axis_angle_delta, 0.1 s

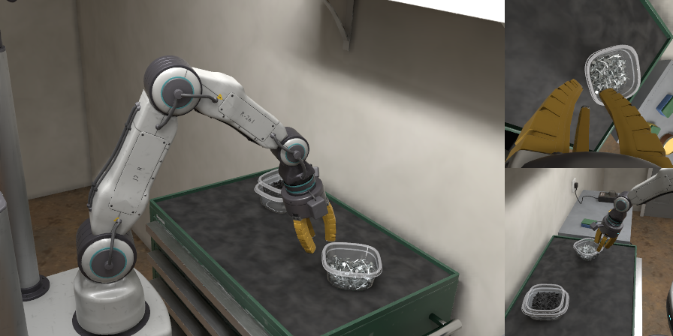R 488 -119 97, 32 -9 -94, 73 -61 31, 34. Camera -235 -910 754, 51 75 -42, 83 -55 3

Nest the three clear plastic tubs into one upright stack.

position: 0.1 -0.2 -0.2; rotation: -0.99 -0.13 0.11 0.2; gripper: 3.3
